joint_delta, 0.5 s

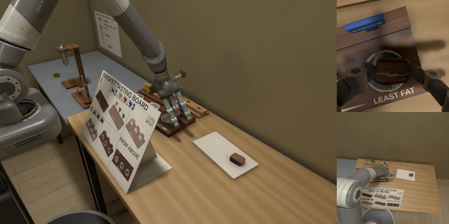R joints -2 34 -14 115 15 21 75, 614 -102 94, 26 -7 -96, -30 -95 -1, 46, tips 0 -36 176, 30 107 171, 0 33 178, -30 111 168. Torso joints 832. Base. Camera 34 -770 651, 54 65 -54, 76 -65 -1

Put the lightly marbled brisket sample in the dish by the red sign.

R374499498485417580484485t500505499i500500500m500494498r500504497 B500500500
